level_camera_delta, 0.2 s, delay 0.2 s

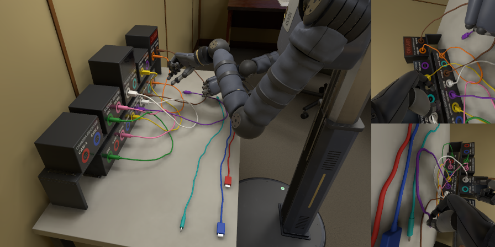R 86 642 1039, -53 66 54, -71 0 -70, 0, tips 15 38 126, 17 53 126, 6 45 63, -10 43 56, -22 42 51. L -55 502 921, -70 65 -30, 40 1 -92, 15, tips 15 -26 124, 15 -68 125, 6 -43 74, -10 -41 66, -22 -39 60. Base. Camera 673, 0 61 79, 100 0 0

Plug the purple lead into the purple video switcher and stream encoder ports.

R501504499500500500500t501520493i503482493m500500500r499500500l500500500 Lt500500500i500500500m500500500r500500500l500500500 B500500500
